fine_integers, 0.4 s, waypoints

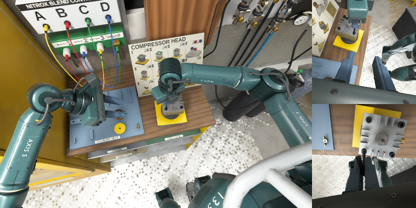R 459 51 202, -1 -1 -100, 24 -97 1, 5. L 419 220 327, -1 -71 -71, -100 2 -1, 34. Base. Camera 190 169 807, 41 -11 -91, -26 -97 0
45899,5112,20228,31089,3731,-135,545,41862,21999,32710,17393,-17781,7307,3374,0,0,0

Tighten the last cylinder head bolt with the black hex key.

45893,4958,20224,29862,-9689,-181,0,41859,21999,32714,17395,-17786,7305,3374,-21,4,5
